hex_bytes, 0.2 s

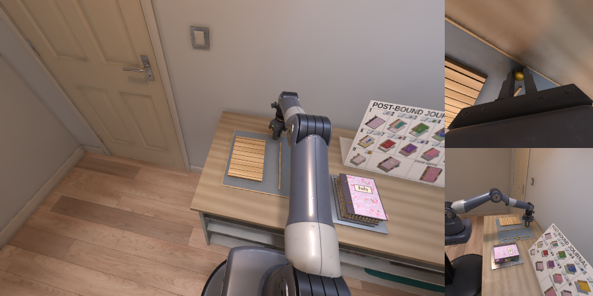R 279 708 664, 0 100 1, 80 -1 60, 21. Base. Camera 731, 0 77 64, 100 0 0

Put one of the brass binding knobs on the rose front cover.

7FC8047A4800800800FF3800800800
